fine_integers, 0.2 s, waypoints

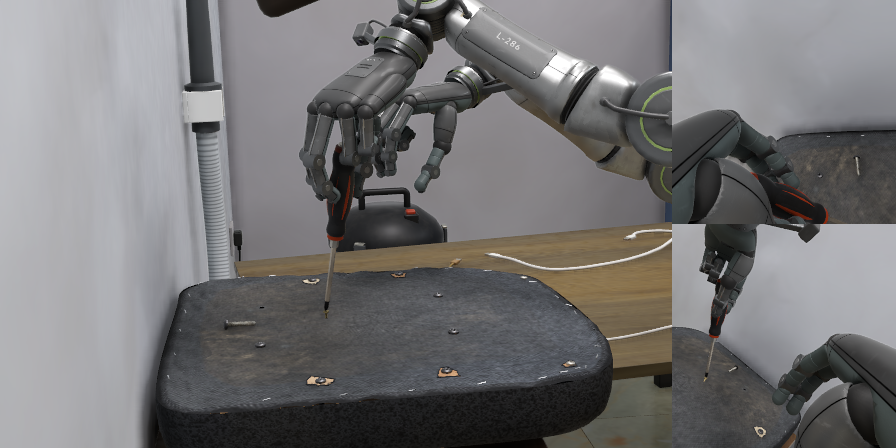R 829 -82 374, 27 41 -87, 70 54 47, 44, tips 18 24 148, 28 86 149, 8 86 149, -12 48 79, -26 47 71. L 879 176 410, 8 5 -100, -61 -79 -9, 26, tips 17 -33 148, 29 -75 149, 7 -78 149, -12 -51 67, -26 -50 61. Camera 677 1450 672, 16 -96 -23, -99 -15 -4
82884,-8229,37405,12631,26927,7727,4420,1798,2446,14779,2829,8646,14868,758,8645,14911,-1156,4810,7856,-2558,4661,7114,87925,17565,40961,-29029,9946,-954,2572,1736,-3330,14780,2881,-7529,14912,711,-7834,14887,-1202,-5123,6697,-2619,-4952,6083

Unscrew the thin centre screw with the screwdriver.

82872,-8228,37391,12630,26924,7712,4428,1785,2427,14779,2827,8650,14866,761,8708,14837,-1159,4818,7785,-2536,4662,7117,89145,18157,41135,-26046,16239,-867,3673,1756,-2843,14779,2781,-8429,14912,709,-8196,14885,-1202,-4823,7397,-2519,-4752,6683
